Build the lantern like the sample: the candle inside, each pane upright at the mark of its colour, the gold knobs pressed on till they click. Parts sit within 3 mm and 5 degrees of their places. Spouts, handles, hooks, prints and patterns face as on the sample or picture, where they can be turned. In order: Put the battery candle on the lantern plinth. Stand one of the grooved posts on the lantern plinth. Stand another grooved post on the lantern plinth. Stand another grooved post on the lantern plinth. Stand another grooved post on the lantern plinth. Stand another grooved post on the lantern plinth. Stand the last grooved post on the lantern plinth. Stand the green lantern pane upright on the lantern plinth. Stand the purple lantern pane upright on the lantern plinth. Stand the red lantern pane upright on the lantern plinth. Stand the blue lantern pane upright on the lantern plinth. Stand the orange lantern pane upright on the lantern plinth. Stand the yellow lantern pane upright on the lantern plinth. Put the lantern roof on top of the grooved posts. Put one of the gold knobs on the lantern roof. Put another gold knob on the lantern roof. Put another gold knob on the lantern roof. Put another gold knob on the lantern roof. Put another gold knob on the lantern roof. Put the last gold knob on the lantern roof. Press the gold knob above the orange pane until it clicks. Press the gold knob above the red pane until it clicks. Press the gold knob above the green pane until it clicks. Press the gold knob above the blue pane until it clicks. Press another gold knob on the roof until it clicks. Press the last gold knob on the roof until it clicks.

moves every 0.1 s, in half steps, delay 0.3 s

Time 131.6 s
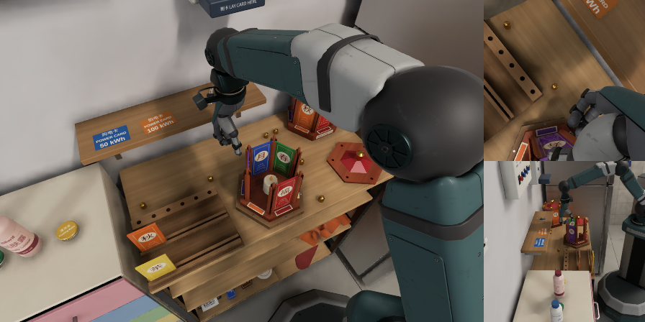C553 R494623350536578449455563564017t516542623i523574597m505575603e540540290

R417506433501506501500
R420510430501506501500
R420514430501506501500
R420518430
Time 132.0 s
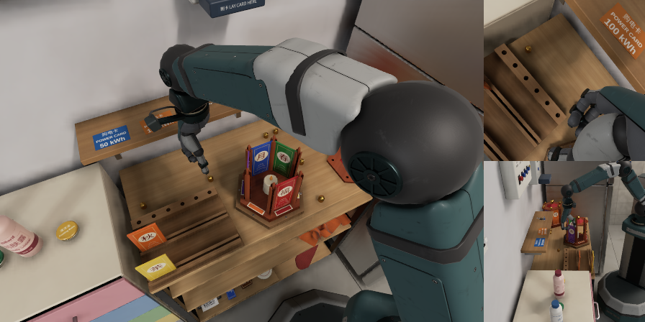C553 R476623336534579449457561566017t516542623i523574597m505575603e534540284

R420522430
R424524431
R431526436501498501500
R446522449501496501500
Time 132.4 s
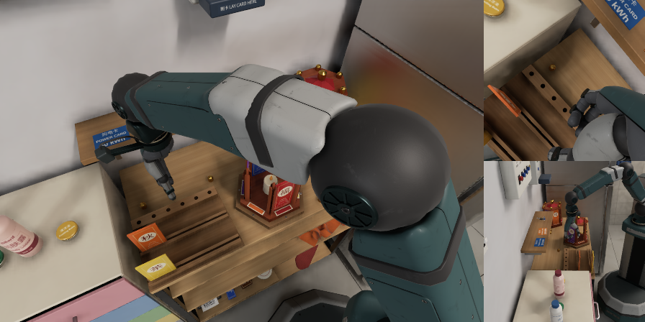C553 R459626321532579448459561568017t516542623i523574597m505575603e527541280

R461518465500496500500
R481510482
hold
hold
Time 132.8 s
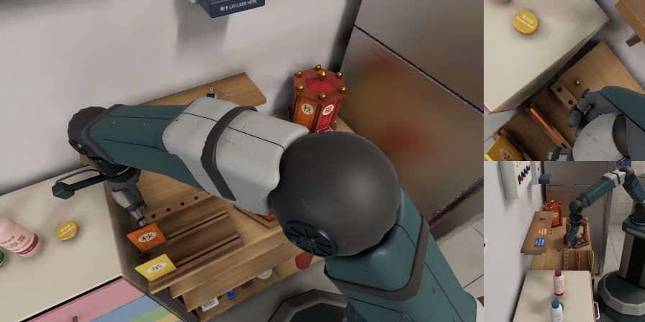C553 R446631309532580449457560567017t516542623i523574597m505575603e519545276

hold
hold
hold
R500506500t526511496i500494502m500496501
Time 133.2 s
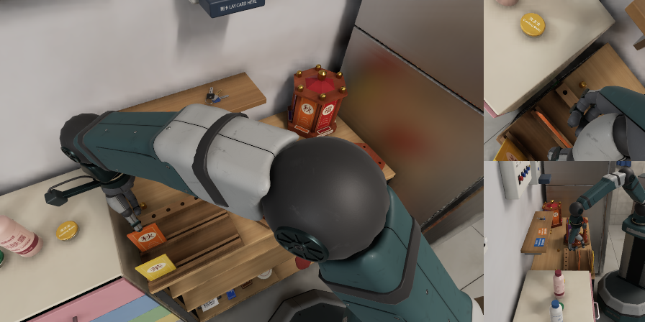C553 R444632308533580449457560567017t516542623i523574597m505575603e517546276

R500512500t544525484
R500514500t544538469
R500514500t521544461
R500514500t506530471
R500516500
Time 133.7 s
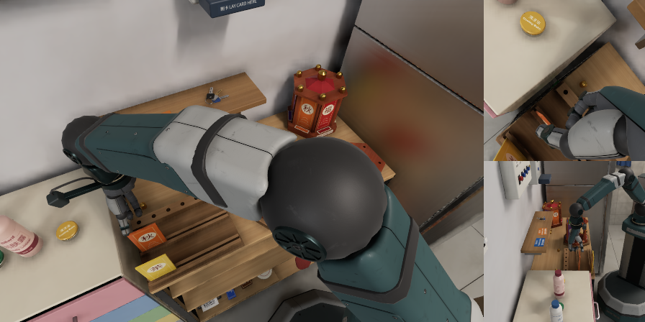C553 R444634308533580449457560567000t552558615i523569599m505572604e517547276

R500516500t498505495
R501514501t498501501
R500508500t499501500
R500504500
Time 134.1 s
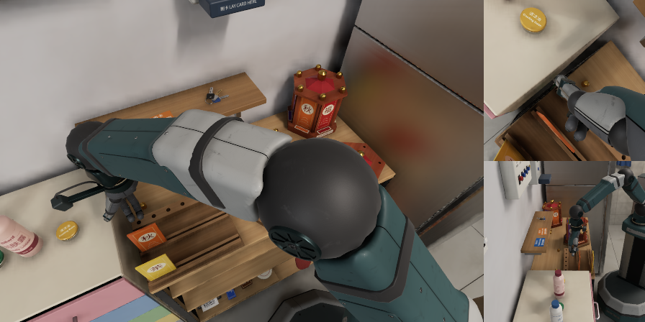C553 R444637308533580449457560567000t566594580i523568599m505571604e516547277

hold
hold
Rt507493502
Rt505485508
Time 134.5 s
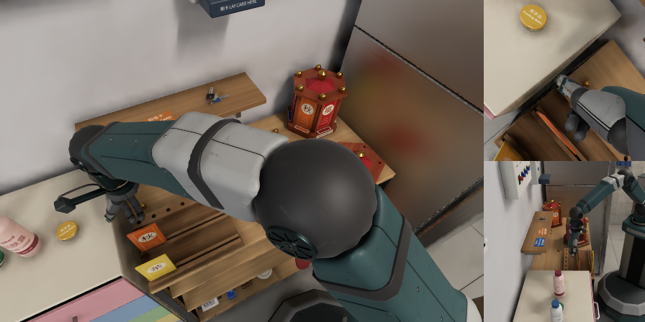C553 R444638308533580449457560567000t565595580i523568599m505571604e515548277

Rt509481509
Rt523464510
Rt528452506
Rt520453504
Rt505457505
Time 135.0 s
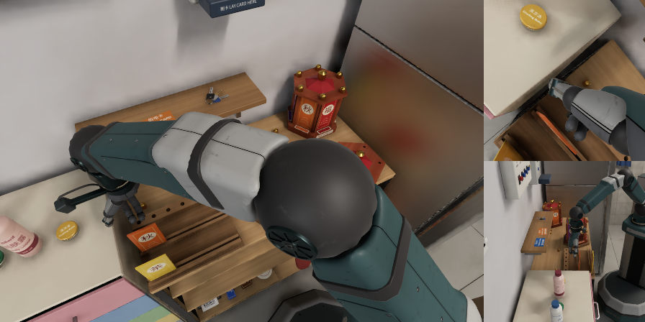C553 R444638308533580449457560567000t570582587i523568599m505571604e515548277

Rt495459506
Rt489460504
Rt484470506
Rt481482508
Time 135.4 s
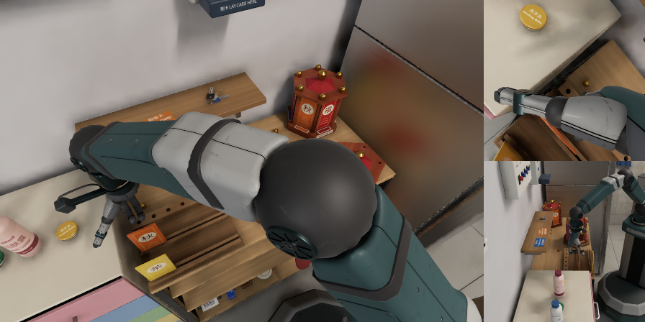C553 R444638308533580449457560567026t597528595i523568599m505571604e515548277

Rt481491510
Rt497505504
Rt485520510
Rt477527513
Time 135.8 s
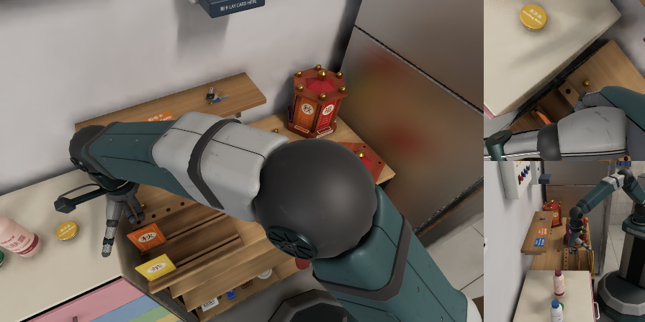C553 R444638308533580449457560567067t579488605i523568599m505571604e515548277

Rt476541510
Rt477536505
Rt478525502
Rt478512501
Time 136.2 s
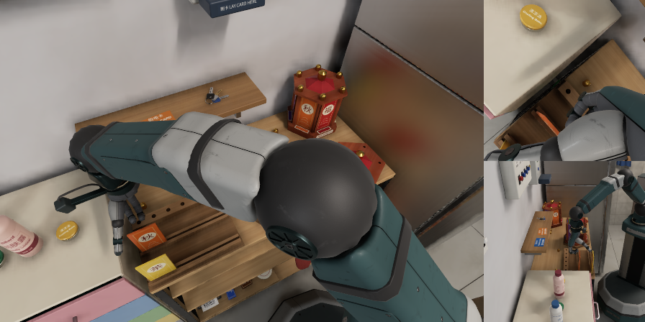C553 R444638308533580449457560567051t559503618i523568599m505571604e515548277

Rt479506500
hold
hold
hold
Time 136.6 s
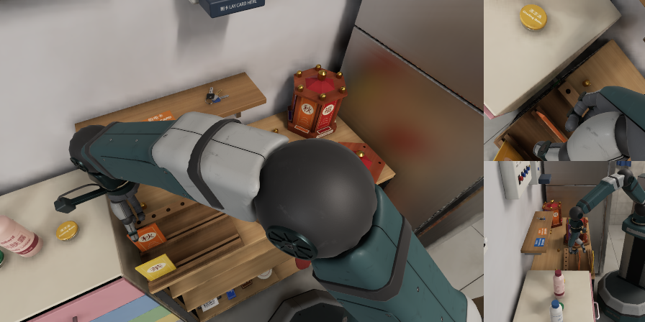C553 R444638308533580449457560567017t529538624i523568599m505571604e515548277

hold
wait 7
R500514500500502500500
R500530497500506500500
R500540497
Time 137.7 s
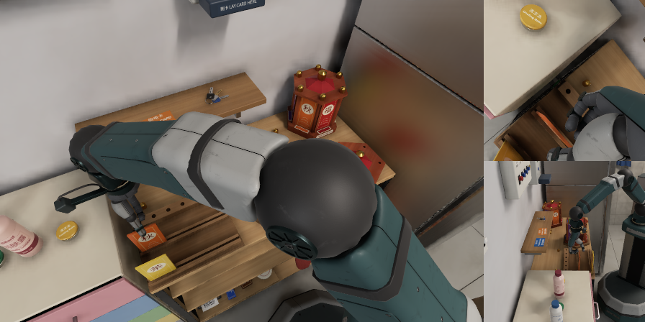C553 R444638308533580449457560567014t516541624i523568599m505571604e515548277

R499540499
R500538500
R500532500
R501518499
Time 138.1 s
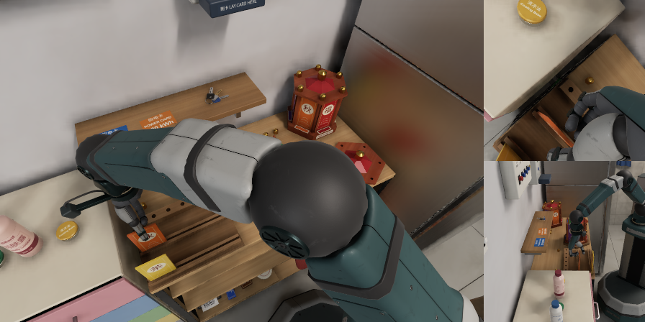C553 R444644307531580448459560568014t516541624i523568599m505571604e514549277

hold
R500500500
hold
Rt502511496
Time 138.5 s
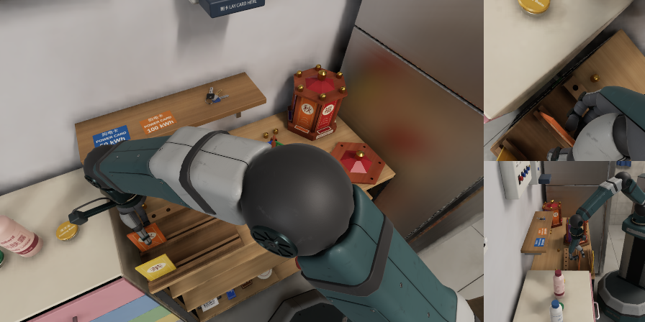C553 R444650307531580448459560568014t516541624i523568599m505571604e513551278

Rt502512495
Rt502512495
Rt502512494
Rt502511493
Rt503511493
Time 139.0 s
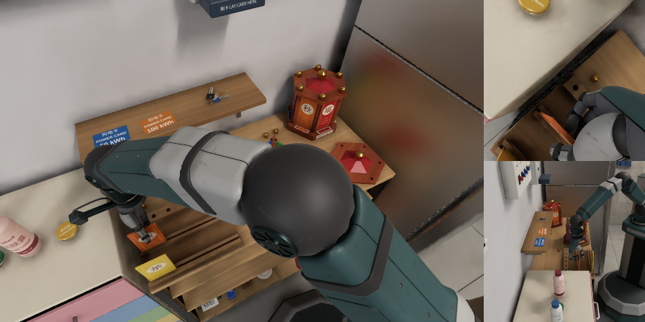C553 R444650307531580448459560568005t517549621i523568599m505571604e513551278

Rt503511493
Rt503511493
hold
Rt502510493
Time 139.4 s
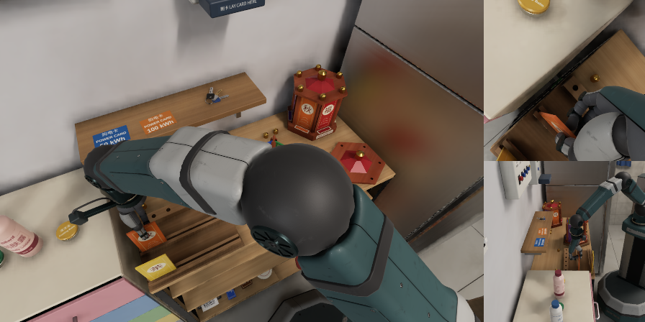C553 R444650307531580448459560568000t519559616i523569598m505571604e513551278

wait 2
R500478500
R501458501500502500500
R507452507500504500500
R516460517500508500500
R533458532500514500500
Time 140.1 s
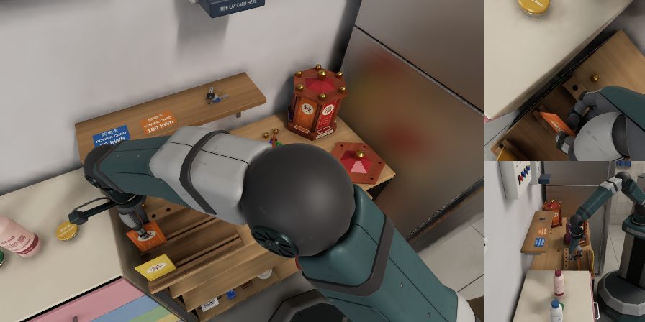C553 R444649307531580448459560568000t520560616i523569598m505572604e513551278

R551444545500524500500
R567430550500532500500
R574424549500536500500
R578422542500538500500
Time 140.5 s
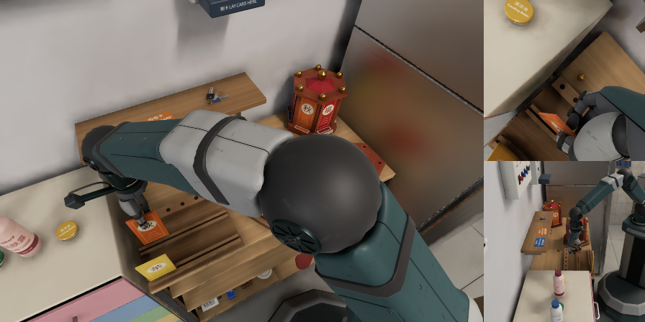C553 R447639311528580447463560571000t519560616i523569598m505572604e518547278

R580424535499540499500
R583428529499540499500
R583432526499540499500
R584438522499540499500
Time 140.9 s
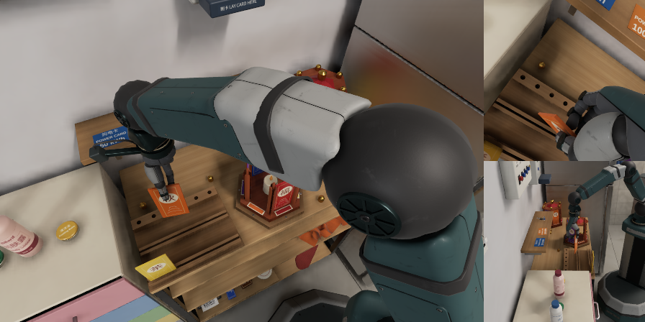C553 R461624320513580442482560578000t519560616i523569598m505572604e530538277

R589446521499540499500
R593458522500540500500
R594466524500540500500
R595480525499538499500
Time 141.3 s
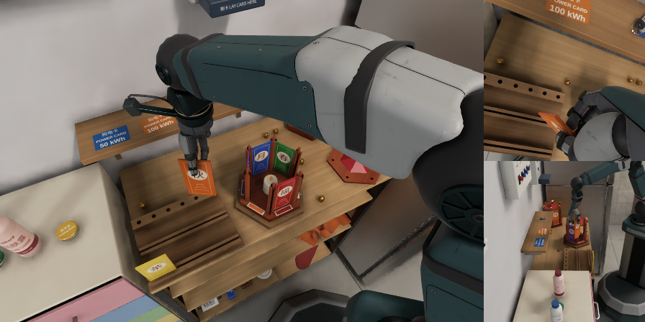C553 R478610326496580440505560580000t519560616i523569598m505572604e543531272

R591492527499536499500
R574504526500528500500
R555510520500520500500
R528508512500510500500
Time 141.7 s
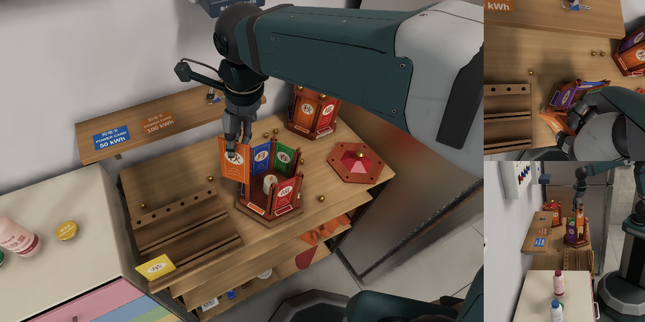C553 R497603331479580444528560575000t519560616i523569598m505572604e554527266

hold
R500500500
hold
hold
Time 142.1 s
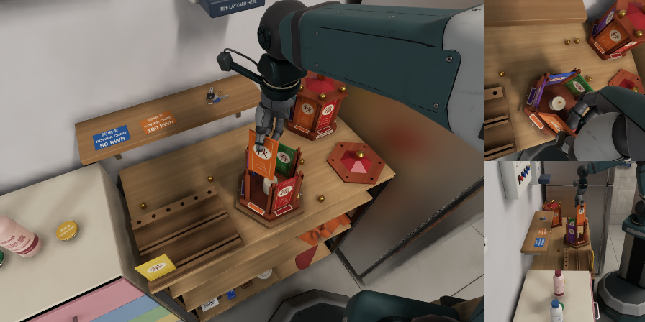C553 R509604335470580448539560570000t519560616i523569598m505572604e558526264

R499504499500504500500
R499508499500506500500
R499510499
R500510500501502501500
R500512500
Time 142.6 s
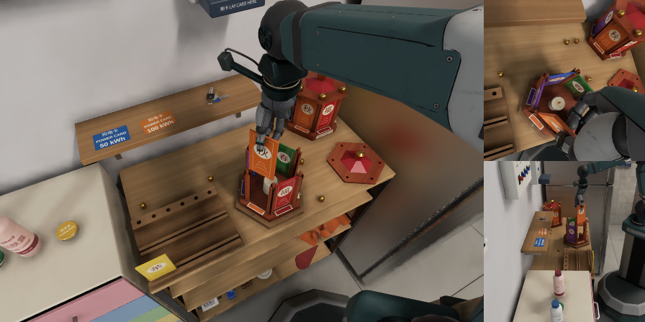C553 R509604335470580448540560569000t519560616i523569598m505572604e558526264

R500512500
R500512500
R500512500
R500512500
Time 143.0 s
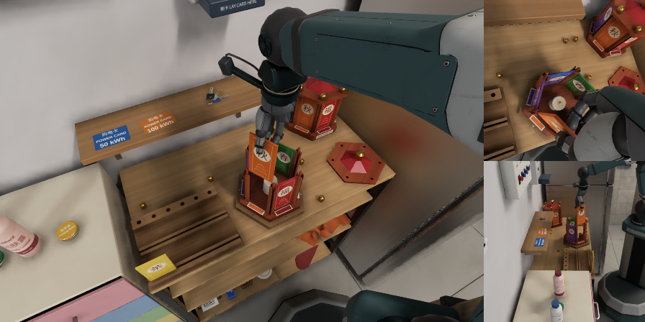C553 R508606335469580449541560569000t519560616i523569598m505572604e558526264

R500512500
R500510500
R500510500
R500512500
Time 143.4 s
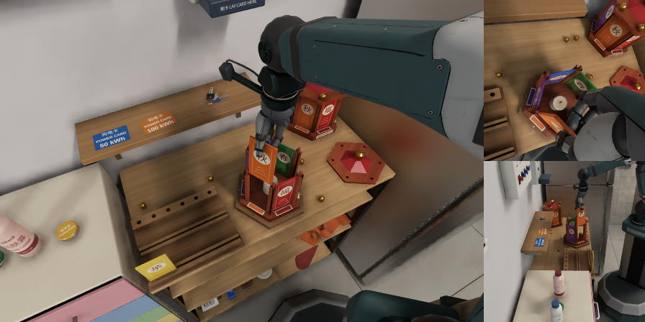C553 R508609335469580449541560569000t519560616i523569598m505572604e558526265

R500510500
R500506500
hold
hold
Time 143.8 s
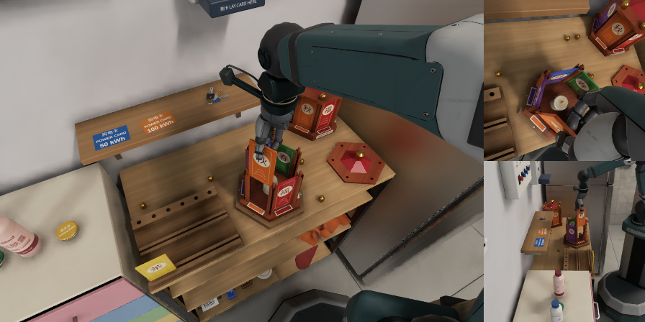C553 R508611335469580449541560569000t519560616i523569598m505572604e558527265

R500524500
R500548500
R500566500
R500574500
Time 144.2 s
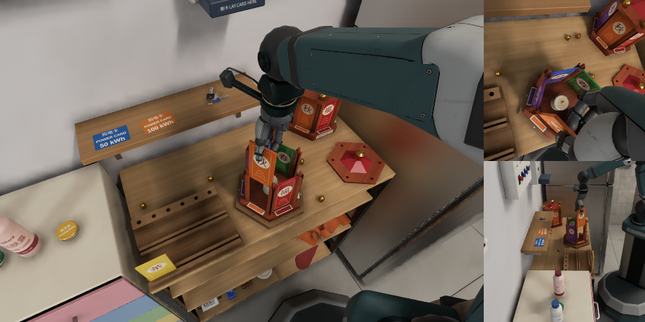C553 R508612335469580449541560569000t519560616i523569598m505572604e557527266

R500578500
R500576500
R500572500
R500564500
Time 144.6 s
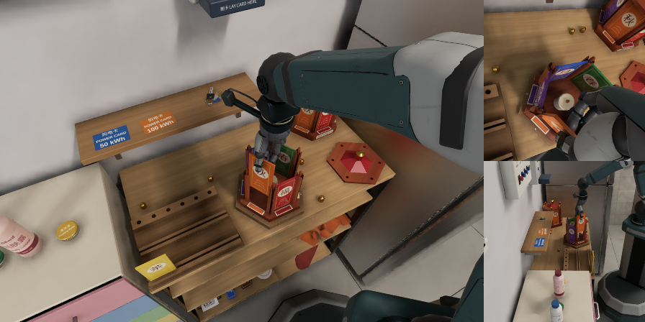C553 R508625335469580449541560569000t520560616i523569598m505572604e555528270

R500548500
R500530500
R501512499
R501504499
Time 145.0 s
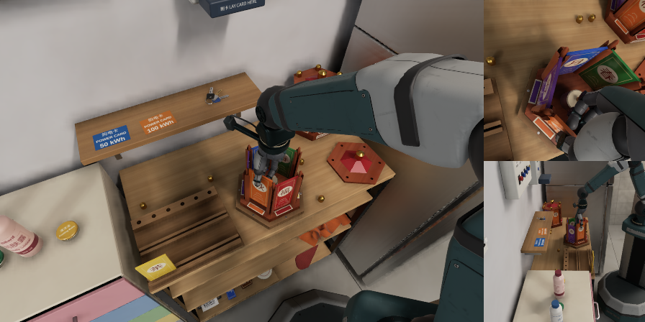C553 R508640335469580449541560569000t520560616i523569598m505572604e552530276

hold
R500500500500500500500
Rt498489506i500499500m500499500
Rt498488506
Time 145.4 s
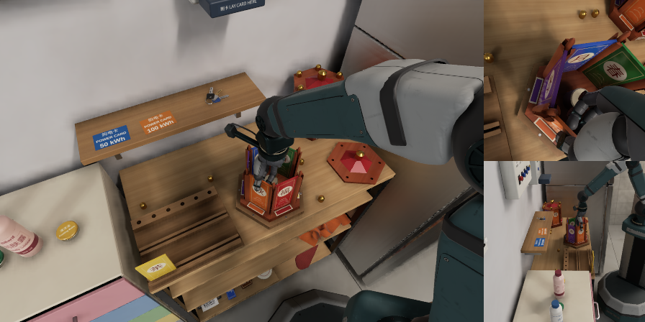C553 R508644335469580449541560569000t520560616i523569598m505572604e551531278

Rt498488506m500501500
Rt497488505i500501500m500501500
Rt498490503
Rt499494501
Rt499498500
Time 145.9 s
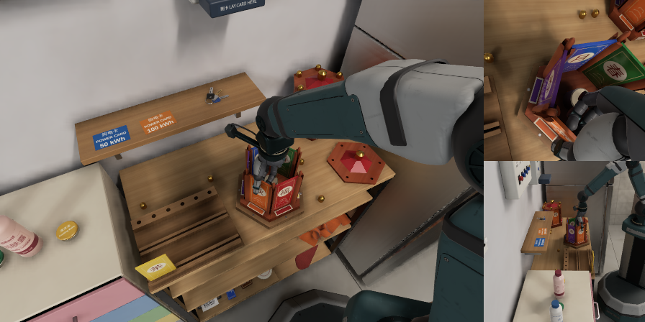C553 R508644335469580449541560569006t518549621i523569598m505572604e551531278

hold
Rt500501500
hold
hold
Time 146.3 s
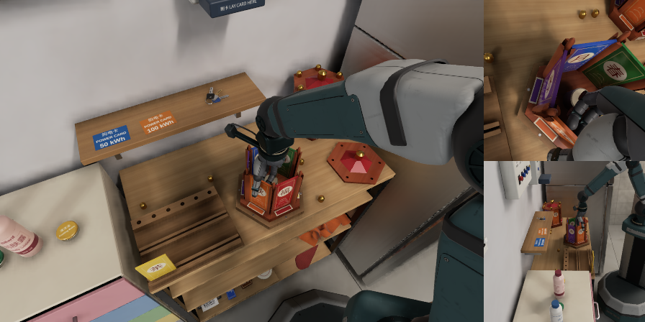C553 R508644335469580449541560569015t515540624i523570598m505572604e551531278

R500500503
R501494504
R503474503
R501452499
R496440493500498500500
R486440485500492500500
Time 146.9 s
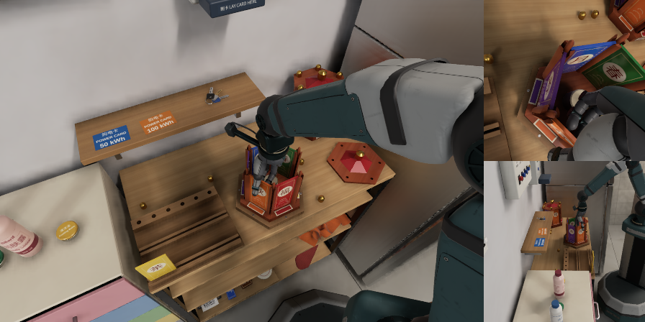C553 R508643335469580449541560569015t515541624i523570598m505572604e551531278

R468444467500480500500
R451450448500470500500
R440464436499464499500
R434476436499462499500
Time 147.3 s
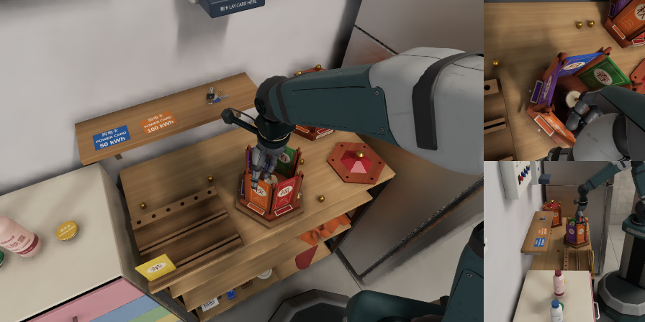C553 R507631333470580448538560570015t515541624i523570598m505572604e553529272

R432490440499460499500
R431496441500460500500
R431504444500460500500
R429510446500460500500
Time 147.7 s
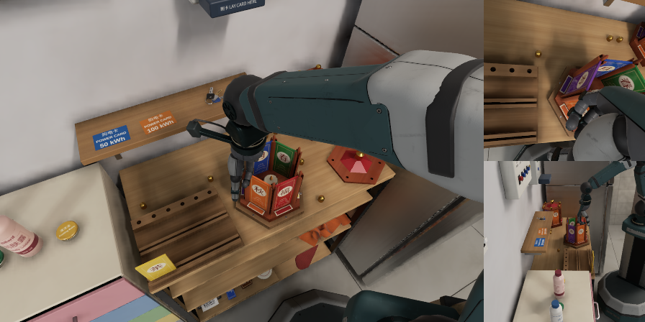C553 R495624320485580442519560578015t515541624i523570598m505572604e553527266

R428518447500460500500
R425522447500462500500
R421526445500462500500
R418532445500462500500
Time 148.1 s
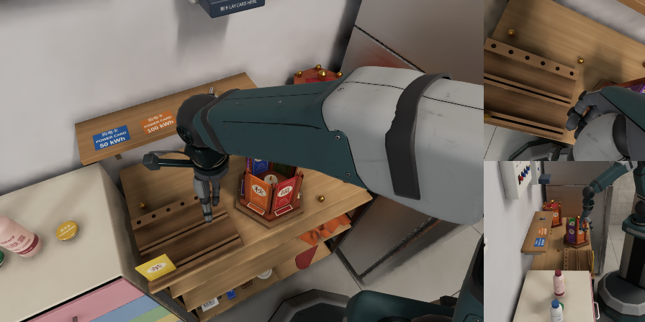C553 R481625308503580440496560580015t515541624i523570598m505572604e547528265

R418540445500462500500
R419542447500466500500
R433538459501476501500
R454530472501486501500
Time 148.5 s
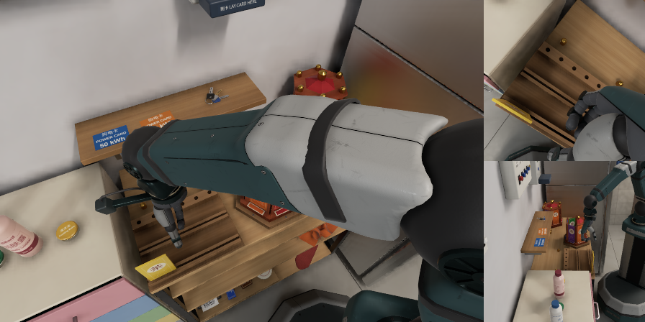C553 R465631297520580443475560575015t515541624i523570598m505572604e537532267

R478518485501492501500
hold
R499502501500500500500
hold
